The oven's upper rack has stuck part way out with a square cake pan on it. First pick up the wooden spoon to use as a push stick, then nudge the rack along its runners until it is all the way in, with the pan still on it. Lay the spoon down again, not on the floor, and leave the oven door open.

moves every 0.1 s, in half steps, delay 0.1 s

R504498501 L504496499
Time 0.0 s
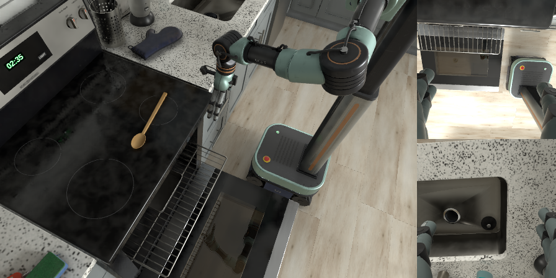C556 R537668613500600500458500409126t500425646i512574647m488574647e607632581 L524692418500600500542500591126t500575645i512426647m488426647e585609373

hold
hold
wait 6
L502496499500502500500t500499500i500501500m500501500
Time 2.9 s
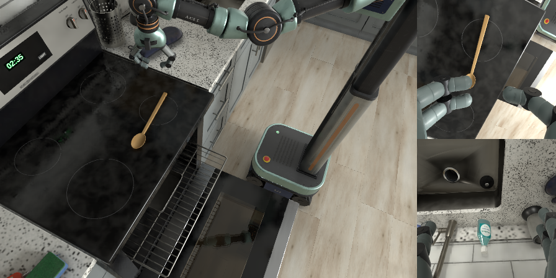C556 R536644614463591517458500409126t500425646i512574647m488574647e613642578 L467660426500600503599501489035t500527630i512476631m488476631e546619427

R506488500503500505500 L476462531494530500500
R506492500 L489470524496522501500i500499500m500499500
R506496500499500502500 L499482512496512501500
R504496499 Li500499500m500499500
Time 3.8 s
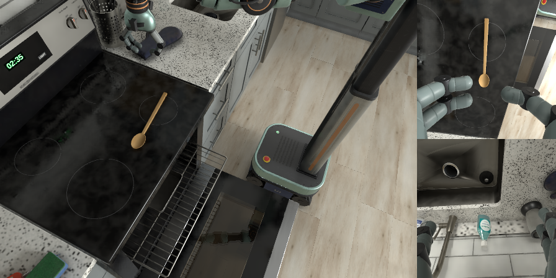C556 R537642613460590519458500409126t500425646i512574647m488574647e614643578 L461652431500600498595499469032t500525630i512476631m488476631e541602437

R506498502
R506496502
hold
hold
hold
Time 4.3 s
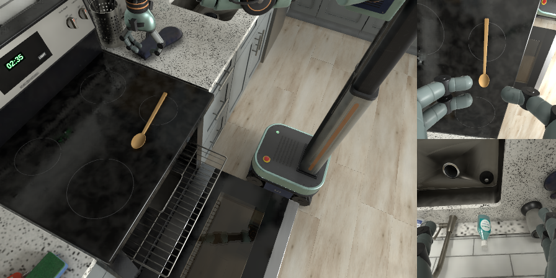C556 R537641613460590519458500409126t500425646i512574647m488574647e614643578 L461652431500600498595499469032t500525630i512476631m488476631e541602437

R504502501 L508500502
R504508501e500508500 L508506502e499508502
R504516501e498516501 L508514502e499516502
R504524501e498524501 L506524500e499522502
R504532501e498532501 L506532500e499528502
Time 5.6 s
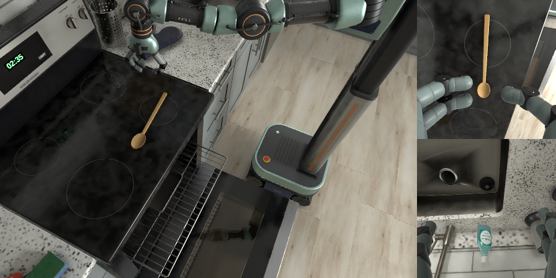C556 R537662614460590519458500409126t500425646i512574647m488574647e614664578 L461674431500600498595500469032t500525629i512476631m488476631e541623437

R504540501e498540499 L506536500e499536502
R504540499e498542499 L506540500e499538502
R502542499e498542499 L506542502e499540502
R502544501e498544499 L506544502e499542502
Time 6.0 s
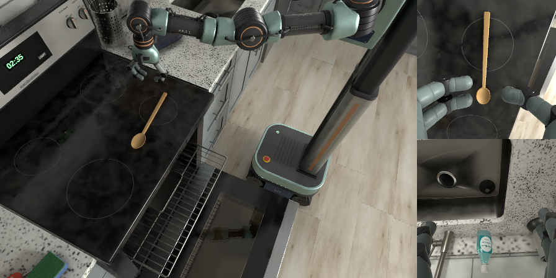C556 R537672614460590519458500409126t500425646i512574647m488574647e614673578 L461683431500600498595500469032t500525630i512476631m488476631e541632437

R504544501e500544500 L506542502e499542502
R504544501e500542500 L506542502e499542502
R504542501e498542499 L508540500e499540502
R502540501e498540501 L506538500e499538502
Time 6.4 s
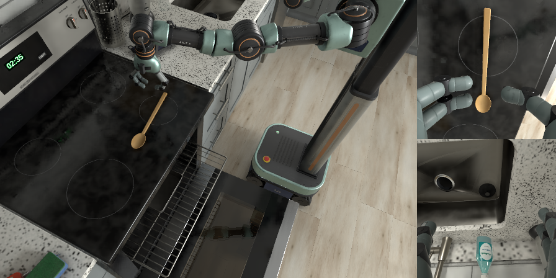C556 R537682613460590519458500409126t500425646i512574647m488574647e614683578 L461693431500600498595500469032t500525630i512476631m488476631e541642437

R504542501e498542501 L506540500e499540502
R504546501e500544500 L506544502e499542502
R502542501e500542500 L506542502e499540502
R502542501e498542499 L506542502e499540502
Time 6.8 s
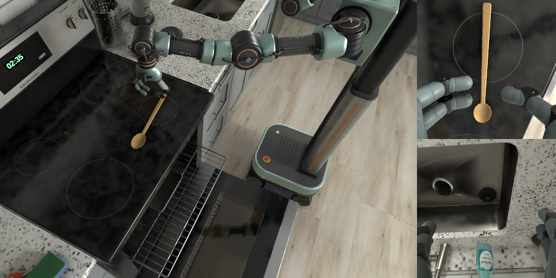C556 R537691614460590519458500409126t500425646i512574647m488574647e614692578 L461703431500600498595500469032t500525629i512476631m488476631e541652437

R504542501e498542499 L506542502e499542502
R504542501e498542499 L506540502e499540502
R502540501e498542499 L506538502e499540502
R502540501e498542499 L506538500e499540502
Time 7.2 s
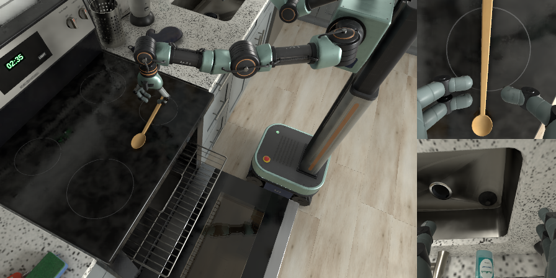C556 R537701614460590519458500409126t500425646i512574647m488574647e614702578 L461712432500600498595500469032t500525630i512476631m488476631e541661437

R504540501e498542501 L506538500e499540502
R504534501e495538503 L506532500e499536502
R502524501e496528501 L506522502e499526502
R502514501e498514499 L506512502e499512502
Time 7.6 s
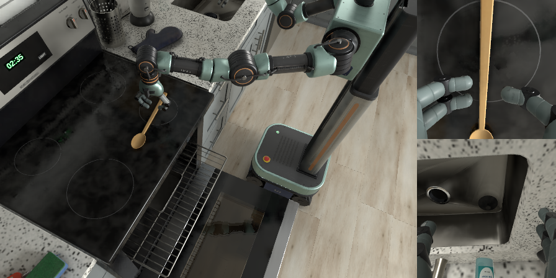C556 R537709614460590519458500409126t500425646i512574647m488574647e614711578 L461721431500600498595500469032t500525630i512476631m488476631e541670437

hold
hold
hold
hold
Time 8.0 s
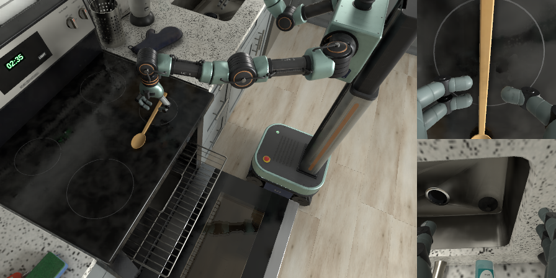C556 R537711614460590519458500409126t500425646i512574647m488574647e614713578 L461722431500600498595500469032t500525630i512476631m488476631e541672437

hold
L504502501499500502500
L500506500501500504500
L500506500
L500506500
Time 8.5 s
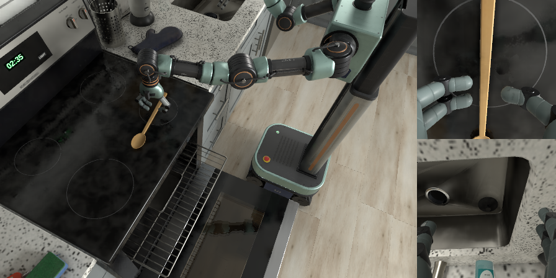C556 R537711614460590519458500409126t500425646i512574647m488574647e614713578 L461723432499600498595501469032t500525629i512476631m488476631e541673437

L499506502501500502500
L502506501
L504508499499500502500
L506510500
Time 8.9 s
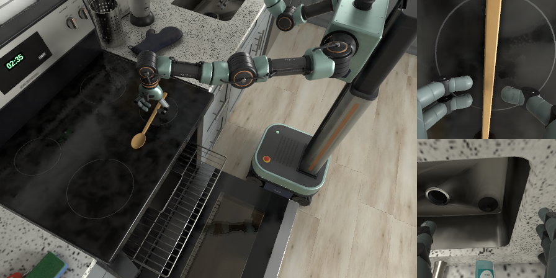C556 R537711614460590519458500409126t500425646i512574647m488574647e614713578 L459725432497600499595502469032t500525630i512476631m488476631e541672437

L506510502
L506508502
L506508502
L506508502
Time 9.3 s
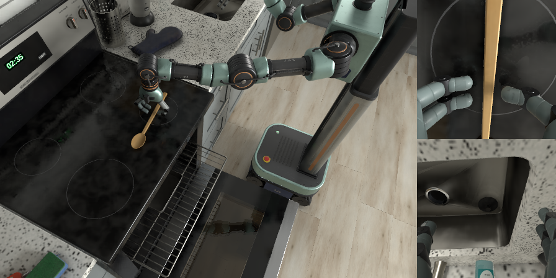C556 R537711614460590519458500409126t500425646i512574647m488574647e614713578 L459728431497600499595502469032t500525630i512476631m488476631e541674437

L506508502
L506508500
L506508500
L506496502
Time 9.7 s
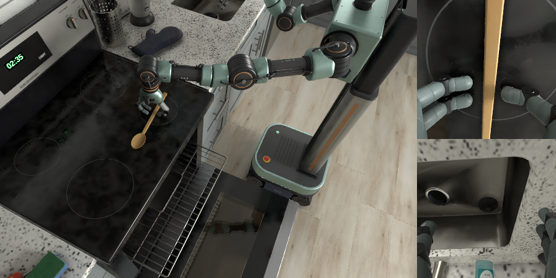C556 R537711614460590519458500409126t500425646i512574647m488574647e614713578 L459730431497600499595502469032t500525629i512476631m488476631e541674437

L506496502
hold
hold
hold
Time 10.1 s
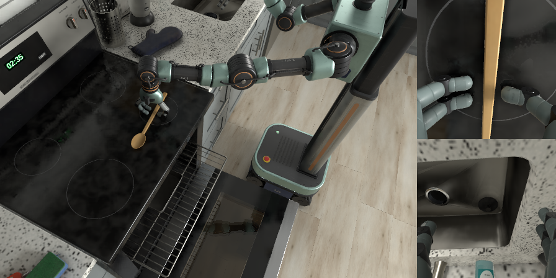C556 R537711614460590519458500409126t500425646i512574647m488574647e614713578 L459730432497600499595502469032t500525629i512476630m488476631e541674437

hold
Lt500499500i500501500m500501500
Lt500495500i500505500m500505500
hold
Lt500496500i500505500m500505500
Lt500497500i500505500m500505500
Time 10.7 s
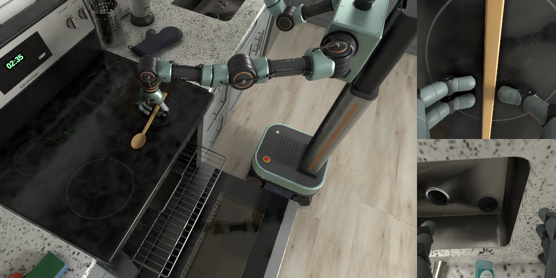C556 R537711614460590519458500409126t500425646i512574647m488574647e614713578 L459730432497600499595502469024t500521629i512480630m488480631e541674437

Li500505500m500505500
Lt500497500i500505500m500505500
Lt500497500i500505500m500505500
Lt500496500i500505500m500505500
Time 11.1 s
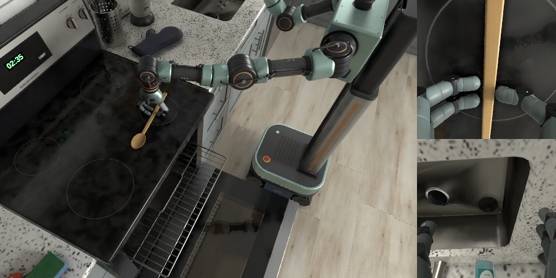C556 R537711614460590519458500409126t500425646i512574647m488574647e614713578 L459730432497600499595502469016t500518629i512485630m488486631e541674437

Lt500496500i500505500m500505500
Lt500499500i500505500m500505500
Lt500497498i500503498m500503498
L506500500t500491494i500507495m500507495
Lt500484489i500511492m500511492
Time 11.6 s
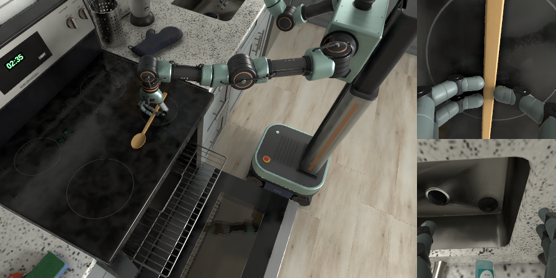C556 R537711614460590519458500409126t500425646i512574647m488574647e614713578 L459730432497600499595503469010t500517630i512489631m488490631e541674437

Lt500484489i500512492m500512492
L506498502t500483490i500513493m500513493
L506500502
hold
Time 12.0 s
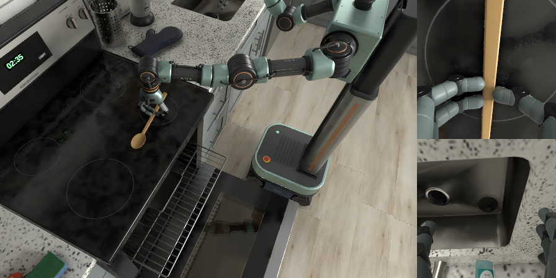C556 R537711614460590519458500409126t500425646i512574647m488574647e614713578 L459730431497600499595502469008t500515628i512490630m488490630e541674437

Li500514492
hold
hold
L507484496
L510468486
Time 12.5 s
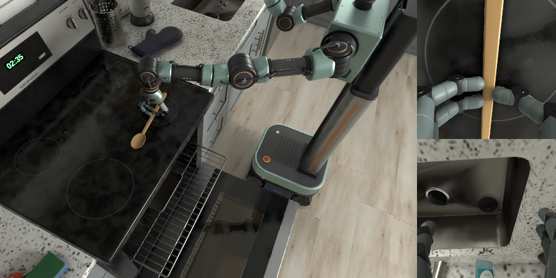C556 R537711614460590519458500409126t500425646i512574647m488574647e614713578 L459730431497600499595502469008t500515629i512490630m488490630e541673437

L518456453498506499500
L531452424495510496500
L539458403495512496500
L543470396493512496500
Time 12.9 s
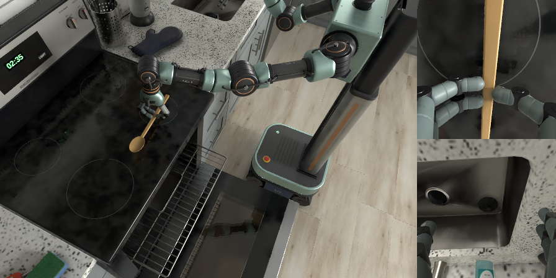C556 R537711614460590519458500409126t500425646i512574647m488574647e614713578 L463721420498600497594500465008t500515629i512490630m488490630e542676431

L545482396493512494500
L549484398492514493500
L552486403491514495500
L556490402489514495500
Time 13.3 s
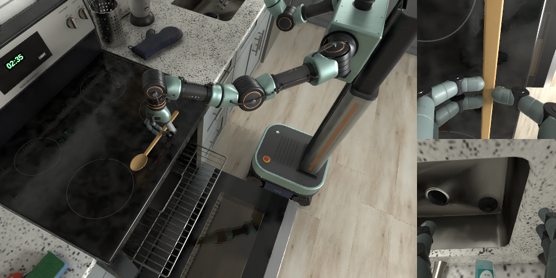C556 R537711614460590519458500409126t500425646i512574647m488574647e614713578 L472718397501600491589495456008t500515629i512490630m488490630e546680418

L558494400488514492500
L559498405488514490500
L561500405484516489500
L563504406481518488500
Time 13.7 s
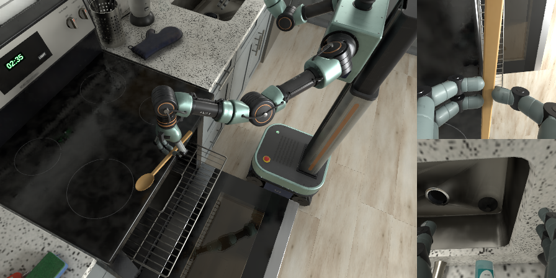C556 R537711614460590519458500409126t500425646i512574647m488574647e614713579 L483717376505598483584486447008t500515629i512490630m488490630e553684405

L564512410477520487500
L563520414475522484500
L557528427473522484500
L550536437473522484500
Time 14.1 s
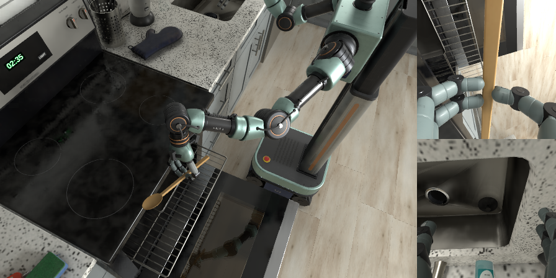C556 R537711614460590519458500409126t500425646i512574647m488574647e614713579 L496721356511593465572468439008t500515629i512490630m488490630e564686391

L543548452474522482500
L541560460474524482500
L539572466475524484500
L540584470475526484500
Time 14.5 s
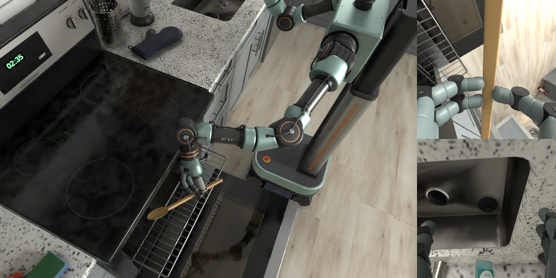C556 R537711614460590519458500409126t500425646i512574647m488574647e614713579 L504732345515582445556447436008t500515629i512490630m488490630e574688383

L543596475477526485500
L547600481479526486500
L551600484483528487500
L552598486484528489500
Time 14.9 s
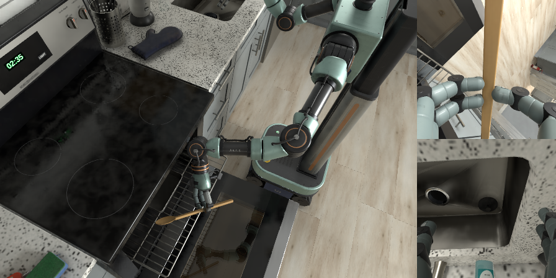C556 R537711614460590519458500409126t500425646i512574647m488574647e614713579 L513753339511570430537431437008t500515629i512490630m488490630e583693379

L557600490486528492500
L560598493490528493500
L562594495492530493500m500514491
L568596497492532493500
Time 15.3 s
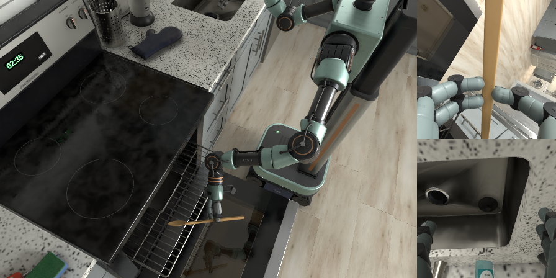C556 R537711614460590519458500409126t500425646i512574647m488574647e614713579 L525774337500563422519424438008t500515629i512490630m488490630e594700378

L568592501493532494500
L570588504493534494500
L571586508493536494500
L575588514495536494500
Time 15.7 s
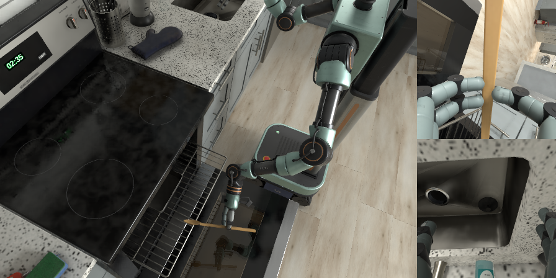C556 R537711614460590519458500409126t500425646i512574647m488574647e614713579 L538795337484559421499420440008t500515629i512490630m488490630e607708379

L575586520496536493500
L570578523497534491500
L558564521498528491500
L539540516499518496500
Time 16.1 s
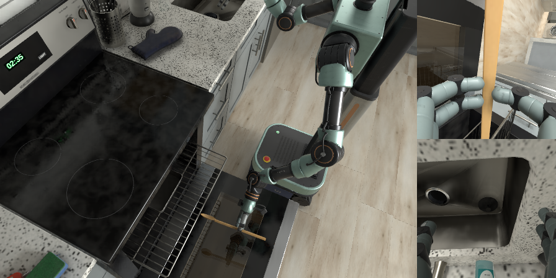C556 R537711614460590519458500409126t500425646i512574647m488574647e614713579 L553813341468558425480419445008t500515629i512490630m488490630e622717384

L519516508501510498500
L508504502
L502498501500500500500
hold
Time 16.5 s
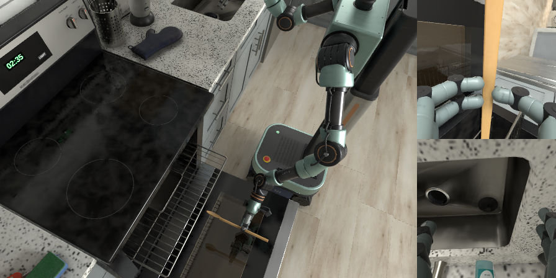C556 R537711614460590519458500409126t500425646i512574647m488574647e614713578 L557817342464559428475419447008t500515629i512490630m488490630e626719387

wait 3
L500496500
L502494501
hold
L502496501
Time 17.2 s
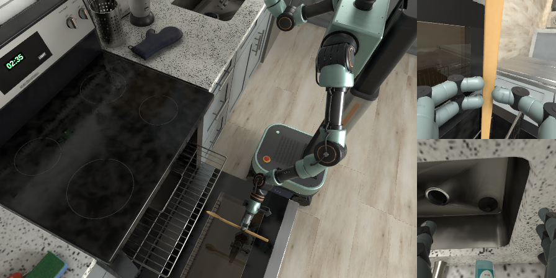C556 R537711614460590519458500409126t500425646i512574647m488574647e614713578 L556816342464559427475419447008t500515629i512490630m488490630e626719387

hold
hold
L490500505
L483500509
L482500511
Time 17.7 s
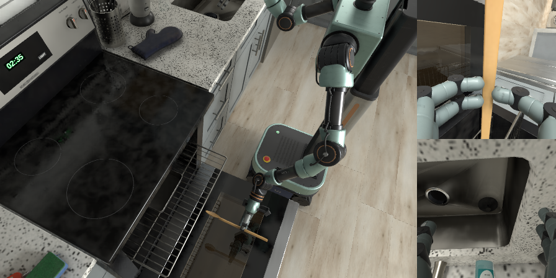C556 R537711614460590519458500409126t500425646i512574647m488574647e614713578 L555816343464559428475419447008t500515629i512490630m488490630e625719387

L485500508
L488498507
L488496507
L485496508
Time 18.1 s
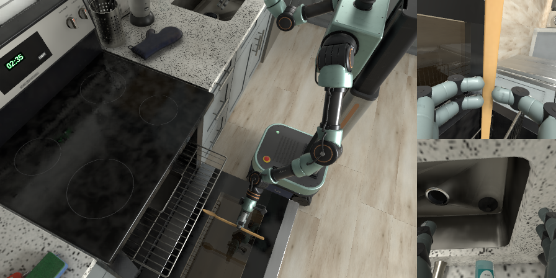C556 R537711614460590519458500409126t500425646i512574647m488574647e614713578 L552817344465559427475419447008t500515629i512490630m488490630e623721389

L483496509
hold
hold
hold
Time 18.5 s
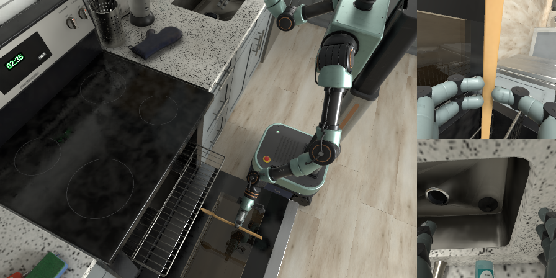C556 R537711614460590519458500409126t500425646i512574647m488574647e614713578 L550817345465559427475419447008t500515629i512490630m488490630e622722389

L490496507
L480496511
L471496514
L464496516
L451496523
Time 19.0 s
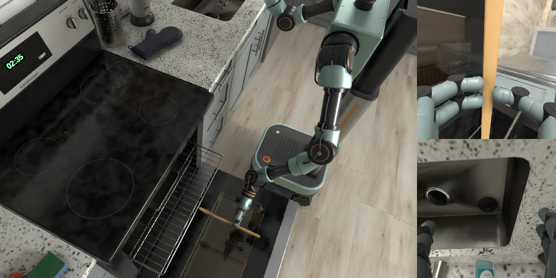C556 R537711614460590519458500409126t500425646i512574647m488574647e614713578 L547817347465559427475419447008t500515629i512490630m488490630e621723391

L444496527
L439496530
L441496531
L439496530
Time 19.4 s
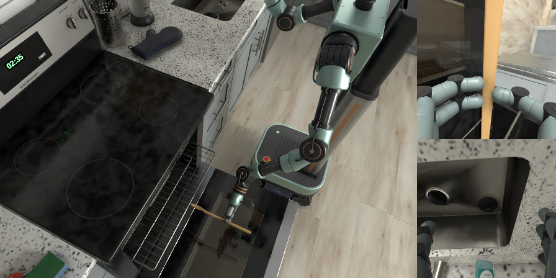C556 R537711614460590519458500409126t500425646i512574647m488574647e614713578 L537817351465559427475419447008t500515629i512490630m488490630e614727396

L442496529
L439494530
L439494530
L439494530
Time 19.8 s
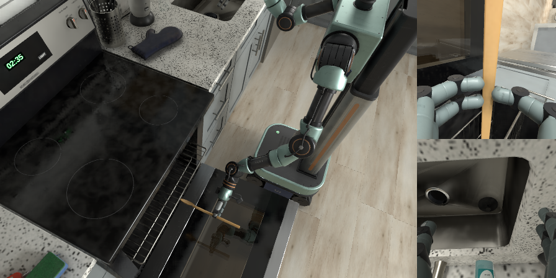C556 R537711614460590519458500409126t500425646i512574647m488574647e614713578 L525817357465559427475419447008t500515629i512490630m488490630e605730403

L439496530
L446496528
L455494524
L465494519
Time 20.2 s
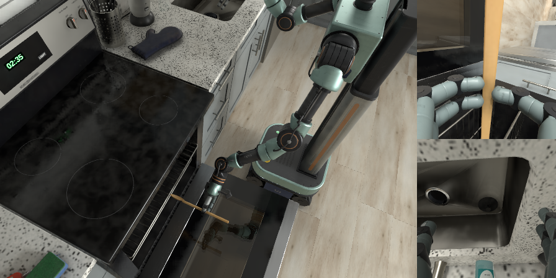C556 R537711614460590519458500409126t500425646i512574647m488574647e614713578 L513817362465559427475419447008t500515629i512490630m488490630e595731411

L475496514
L485496508
hold
hold
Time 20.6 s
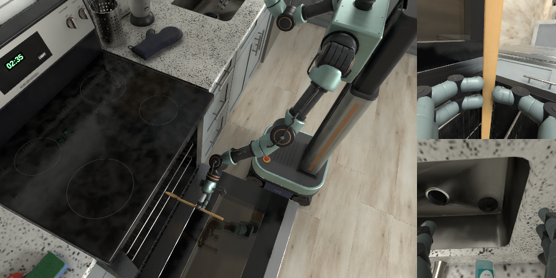C556 R537711614460590519458500409126t500425646i512574647m488574647e614713578 L508817365465559427475419447008t500515629i512490630m488490630e589731415

hold
hold
L494496505
L490496505
L487496509
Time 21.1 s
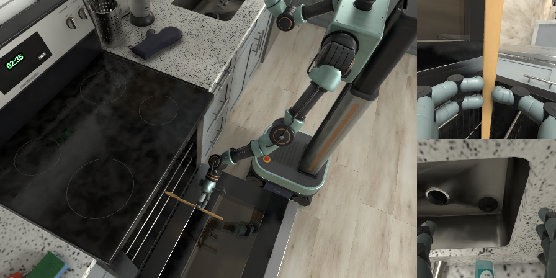C556 R537711614460590519458500409126t500425646i512574647m488574647e614713578 L508817365465559427475419447008t500515629i512490630m488490630e589731415

L487496509
L485494508
L483494509
L502496501500500500500
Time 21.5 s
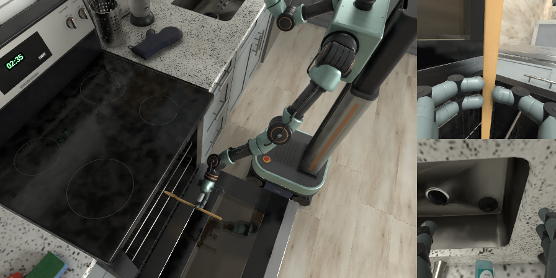C556 R537711613460590519458500409126t500425646i512574647m488574647e614713578 L506817365465559427475419447008t500515629i512490630m488490630e586730417

hold
L502494501499500502500
hold
L499496502
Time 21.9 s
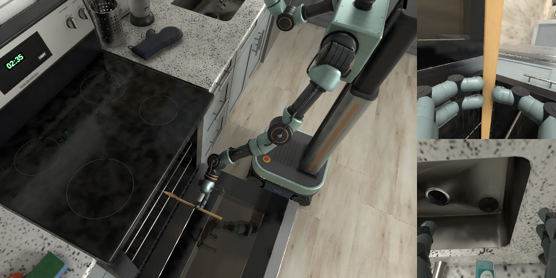C556 R537711614460590519458500409126t500425646i512574647m488574647e614713579 L507817365465559427475419447008t500515629i512490630m488490630e587730417

L499496502
hold
L515490492502498501500
L535484473504496501500
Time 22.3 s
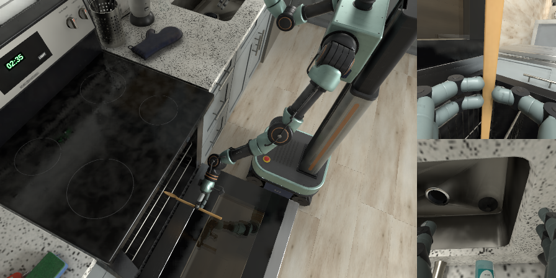C556 R537711614460590519458500409126t500425646i512574647m488574647e614713578 L507817365465559427475419447008t500515629i512490630m488490630e587730417

L538468449506486502500
L523448430510474503500
L508434423514466502500
L505430426516462501500
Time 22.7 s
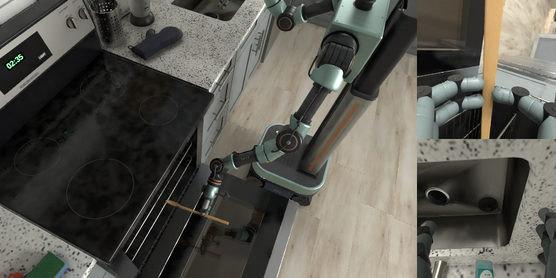C556 R537711613460590519458500409126t500425646i512574647m488574647e614713578 L513809353474562426484422440008t500515629i512490630m488490630e593728406

L503424432515462500500
L502418438514464502500
L497408445515464505500
L494398450515462505500
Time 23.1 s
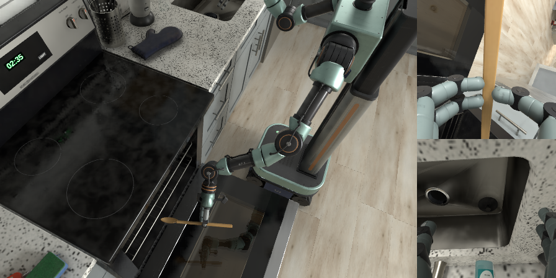C556 R537711614460590519458500409126t500425646i512574647m488574647e614713578 L513794339493570429502429429008t500515629i512490630m488490630e588718395

L490394462515464505500
L488390471515464505500
L484386485517466507500
L483384495517468507500
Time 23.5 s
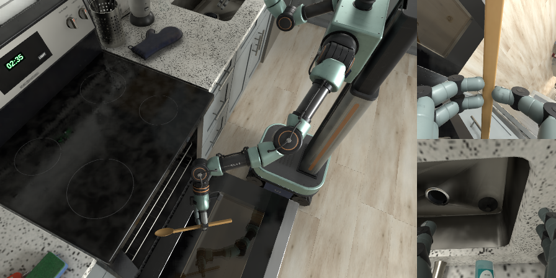C556 R537711614460590519458500409126t500425646i512574647m488574647e614713579 L511772332508578438524438425008t500515629i512490630m488490630e581705387

L482382505518470509500
L481386513520472510500
L481390523519472512500
L481394536521472513500
